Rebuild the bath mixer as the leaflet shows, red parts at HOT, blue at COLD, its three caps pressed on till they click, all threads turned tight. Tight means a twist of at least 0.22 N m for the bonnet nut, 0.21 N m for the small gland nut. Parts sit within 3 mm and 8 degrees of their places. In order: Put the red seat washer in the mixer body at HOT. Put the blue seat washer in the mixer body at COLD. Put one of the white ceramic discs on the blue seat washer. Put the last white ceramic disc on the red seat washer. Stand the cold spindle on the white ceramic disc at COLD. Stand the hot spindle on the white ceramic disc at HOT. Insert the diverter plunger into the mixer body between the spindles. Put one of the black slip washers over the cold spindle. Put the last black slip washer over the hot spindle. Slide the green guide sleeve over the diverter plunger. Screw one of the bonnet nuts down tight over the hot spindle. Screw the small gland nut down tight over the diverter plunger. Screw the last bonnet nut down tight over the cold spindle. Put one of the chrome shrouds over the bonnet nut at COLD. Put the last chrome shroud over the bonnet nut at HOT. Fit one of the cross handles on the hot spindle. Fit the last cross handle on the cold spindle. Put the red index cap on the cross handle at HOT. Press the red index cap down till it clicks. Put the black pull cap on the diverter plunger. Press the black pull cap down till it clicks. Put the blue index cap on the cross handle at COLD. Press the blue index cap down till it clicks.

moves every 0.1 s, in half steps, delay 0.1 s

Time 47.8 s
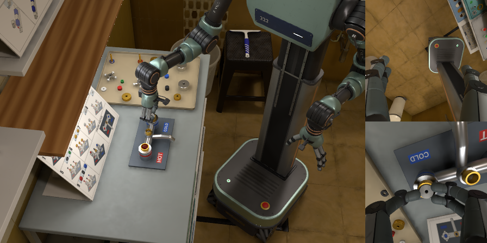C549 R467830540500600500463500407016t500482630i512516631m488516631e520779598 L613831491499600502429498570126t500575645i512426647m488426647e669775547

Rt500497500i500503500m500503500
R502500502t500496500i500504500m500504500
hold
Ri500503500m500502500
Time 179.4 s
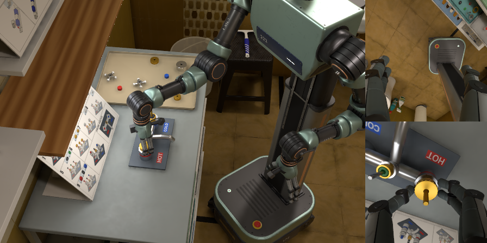C549 R462828501500600500554500416041t500470646i512528647m488529646e525771550 L588837463500600502452498588126t500575645i512426647m488426647e658782501

R501498502500388500500
R501498502500396500500
R503498501500434500500
R503498501500476500500
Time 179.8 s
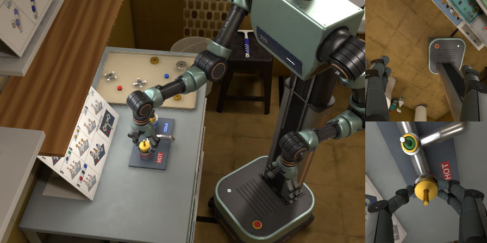C549 R462828501500600500595500467041t500470646i512528647m488529646e525771550 L588837464500600502452498588126t500575645i512426647m488426647e658782501

hold
hold
Rt500505500i500496500m500496500
R501498502500502500500i500495500
Rt500502500i500495500m500496500
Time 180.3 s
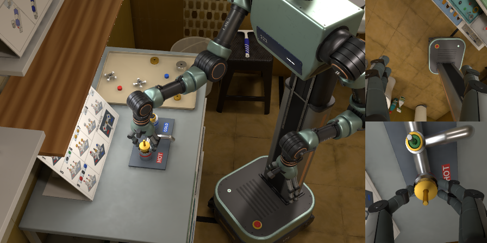C549 R463828501500600500596500471040t500471646i512528647m488528646e525771550 L588837463500600502452498588126t500575645i512426647m488426647e658782501

R503498501500504500500t500500499i500495500m500496500
R503498501500510500500t500502499i500499500m500500501
R501498502500522500500t500511497i500494498m500495499
R501498502498552501500t500520494i500489496m500489496
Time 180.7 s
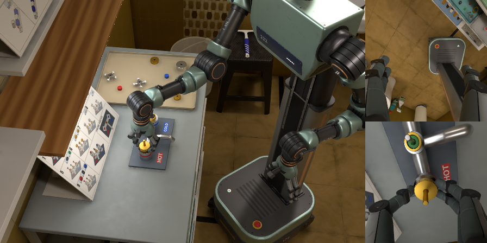C549 R463828501500600500595500467036t500472646i512524647m488525647e525771550 L588837464500600502452498588126t500575645i512426647m488426647e658782501

R501498502498584501500t500524491i500484494m500484494
R503498501500598500500t500522492
R503496501500600500500t500522492i500484495m500484495
R503496501500600500500
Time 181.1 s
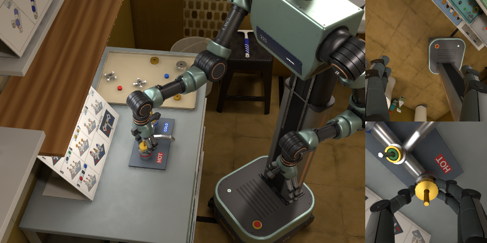C549 R462828501500600500557500418032t500475645i512523646m488524646e525771550 L588837464500600502452498588126t500575645i512426647m488426647e658782501

R503498501500600500500
R503496501500602500500
R503496501500602500500
R501498502500602500500
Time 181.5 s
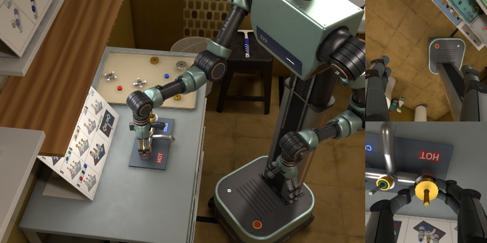C549 R463828501500600500485500401032t500475645i512523646m488524646e525771550 L588837464500600502452498588126t500575645i512426647m488426647e658782501

R501498502500602500500
R501496502499600503500
R501496502501602502500
R501498502500602500500
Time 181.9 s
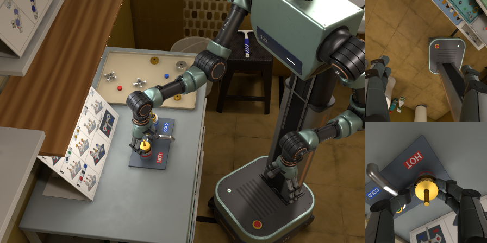C549 R463828501500600500428500431032t500475645i512523646m488524646e525771550 L588837464500600502452498588126t500575645i512426647m488426647e658782501

R501498502500602500500
R501496502498602501500
R501496502500602500500
R501498502500602500500
